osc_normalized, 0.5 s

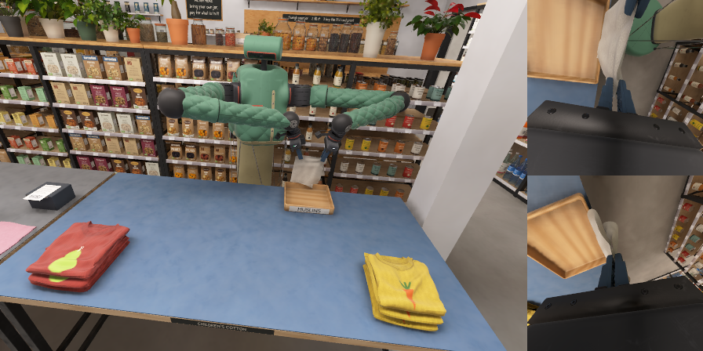R 505 131 189, -10 39 -91, -94 27 22, 3. L 537 240 189, -27 -15 -95, -94 27 22, 9. Base. Camera 1597 -281 711, -85 18 -49, 18 98 5

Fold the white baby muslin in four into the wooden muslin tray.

[-0.018, -0.001, -0.009, 0.000, 0.004, 0.002, 0.93, -0.020, 0.000, -0.011, 0.000, 0.000, 0.000, 0.90, 0.000, 0.000, 0.000]
